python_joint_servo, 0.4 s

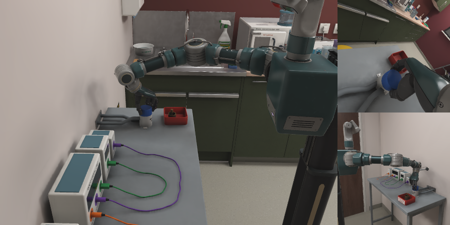R joints 90 29 -106 57 89 -112 165, 588 -275 78, 0 0 -100, -75 -66 0, 50, tips 3 15 123, 26 80 125, 6 81 125, -11 43 56, -22 42 51. Torso joints 717. Base. Camera 353 921 685, 9 -89 -45, -99 -11 2
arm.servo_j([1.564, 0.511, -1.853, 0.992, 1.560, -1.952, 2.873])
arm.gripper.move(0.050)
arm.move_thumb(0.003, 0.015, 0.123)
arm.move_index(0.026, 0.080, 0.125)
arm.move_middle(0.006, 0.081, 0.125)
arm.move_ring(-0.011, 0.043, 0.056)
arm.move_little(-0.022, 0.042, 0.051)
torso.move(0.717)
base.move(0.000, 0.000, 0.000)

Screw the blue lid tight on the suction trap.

arm.servo_j([1.600, 0.502, -1.933, 0.997, 1.620, -1.916, 2.870])
arm.gripper.move(0.058)
arm.move_thumb(0.004, 0.010, 0.123)
arm.move_index(0.027, 0.085, 0.125)
arm.move_middle(0.006, 0.086, 0.125)
arm.move_little(-0.021, 0.041, 0.052)
